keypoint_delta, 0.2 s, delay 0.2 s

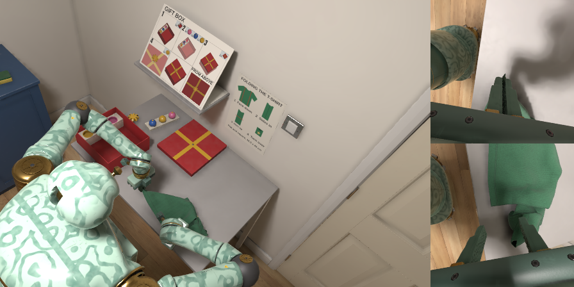R 53 1233 509, 15 93 32, 52 -35 78, 56. L -123 1230 713, 0 100 -1, 66 1 75, 3. Base. Camera 2097, 13 77 63, 99 -16 0

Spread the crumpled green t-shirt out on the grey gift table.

R498510544476497461483529451 L500500500497500497503500503 B500500500
